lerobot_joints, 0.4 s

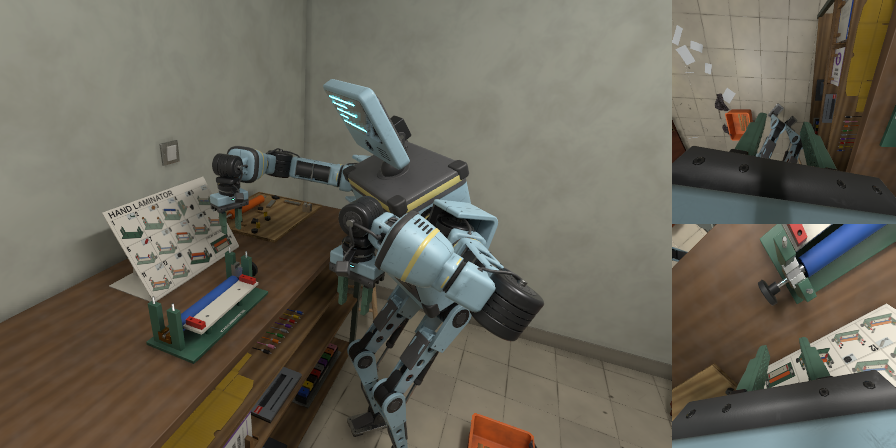R joints 122 36 -82 86 -86 102 -65, 560 -215 181, 0 -1 -100, 91 42 0, 42. L joints 126 71 -76 123 107 -108 -94, 380 338 220, 0 0 -100, 51 -86 0, 48. Torso joints 419. Base. Camera 710 954 719, -37 -83 -41, -92 39 5
{"right_j1.pos": 121.6, "right_j2.pos": 36.4, "right_j3.pos": -82.5, "right_j4.pos": 85.7, "right_j5.pos": -86.1, "right_j6.pos": 101.6, "right_j7.pos": -64.9, "right_grip.pos": 39, "left_j1.pos": 126.1, "left_j2.pos": 71.4, "left_j3.pos": -75.7, "left_j4.pos": 123.2, "left_j5.pos": 106.9, "left_j6.pos": -108.2, "left_j7.pos": -94.5, "left_grip.pos": 44, "t1.pos": 418.6, "forward.pos": 0.0, "left.pos": 0.0, "turn_left.pos": 0.0}

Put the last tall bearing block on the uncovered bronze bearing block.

{"right_j1.pos": 120.2, "right_j2.pos": 50.7, "right_j3.pos": -81.8, "right_j4.pos": 87.2, "right_j5.pos": -87.8, "right_j6.pos": 102.0, "right_j7.pos": -51.8, "right_grip.pos": 39, "left_j1.pos": 126.2, "left_j2.pos": 71.4, "left_j3.pos": -75.7, "left_j4.pos": 123.2, "left_j5.pos": 107.0, "left_j6.pos": -108.3, "left_j7.pos": -94.4, "left_grip.pos": 44, "t1.pos": 418.7, "forward.pos": 0.1, "left.pos": 0.0, "turn_left.pos": 0.0}
